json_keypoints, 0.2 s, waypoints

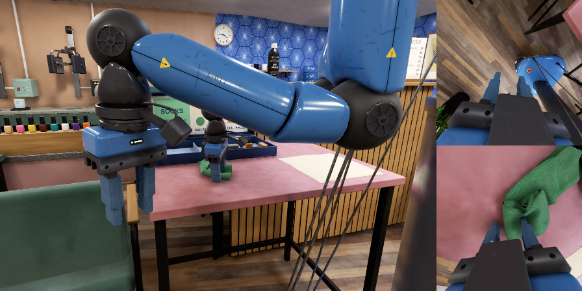R 429 -83 19, 4 -21 -98, 19 -96 22, 46. L 336 364 132, 8 -1 -100, -24 -97 0, 38. Base. Camera 67 591 309, 46 -85 -25, -88 -48 0
{"right": {"points": [424.5, -58.0, 136.1, 423.1, -51.9, 11.8, 435.8, -114.9, 26.0]}, "left": {"points": [326.7, 366.0, 251.4, 328.7, 336.1, 131.6, 342.9, 392.5, 131.9]}, "base": [0.0, 0.0, 0.000]}

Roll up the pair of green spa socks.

{"right": {"points": [425.2, -62.7, 132.8, 427.6, -75.8, 12.9, 432.6, -100.4, 18.4]}, "left": {"points": [327.1, 366.0, 251.4, 329.2, 336.1, 131.6, 343.4, 392.5, 131.9]}, "base": [0.0, 0.1, 0.000]}
